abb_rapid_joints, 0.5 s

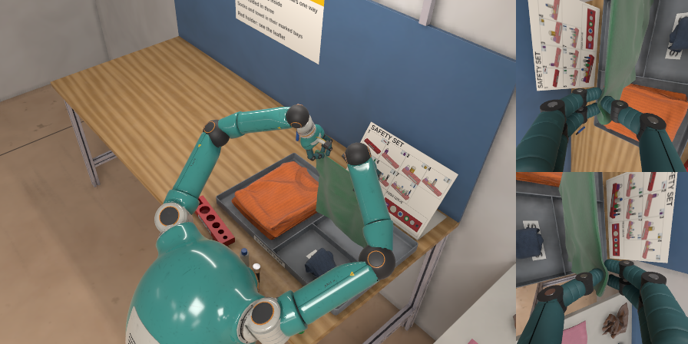R joints 128 53 -63 79 -92 95 -124, 603 -95 394, 49 10 -87, 87 -2 49, 1, tips 0 -7 142, 12 11 146, -12 11 146. L joints 132 56 -70 80 -88 92 -124, 603 106 395, 49 -8 -87, -87 -3 -49, 0, tips 0 7 143, 12 -8 146, -12 -8 146. Torso joints 428. Base. Camera -383 -739 1488, 47 57 -68, 77 -64 -1
T_ROB_R: MoveAbsJ [128.3,53.1,-63.1,79.4,-92.1,95.1,-124.1], vmax, fine, tool0;
T_ROB_R: g_MoveTo 0.6;
T_ROB_R: Set_thumb [0.0,-6.7,142.0];
T_ROB_R: Set_index [11.5,10.8,145.9];
T_ROB_R: Set_middle [-11.5,11.2,146.3];
T_ROB_L: MoveAbsJ [132.2,55.6,-70.3,80.4,-88.5,91.8,-123.6], vmax, fine, tool0;
T_ROB_L: g_MoveTo 0.0;
T_ROB_L: Set_thumb [0.0,7.2,143.0];
T_ROB_L: Set_index [11.5,-8.2,145.6];
T_ROB_L: Set_middle [-11.5,-7.8,145.7];
Set_torso [428.3];
Set_base [0.0,0.0,0.0];

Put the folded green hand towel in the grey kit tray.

T_ROB_R: MoveAbsJ [128.3,53.0,-63.1,79.4,-92.2,95.1,-124.0], vmax, fine, tool0;
T_ROB_R: g_MoveTo 0.2;
T_ROB_R: Set_thumb [0.0,6.7,134.5];
T_ROB_R: Set_index [11.5,-3.8,139.0];
T_ROB_R: Set_middle [-11.5,-5.3,138.9];
T_ROB_L: MoveAbsJ [132.2,55.8,-70.2,80.5,-88.5,91.7,-123.6], vmax, fine, tool0;
T_ROB_L: Set_thumb [0.0,-9.3,134.2];
T_ROB_L: Set_index [11.5,6.9,138.4];
T_ROB_L: Set_middle [-11.5,7.2,138.7];
Set_base [0.0,-24.4,0.1];
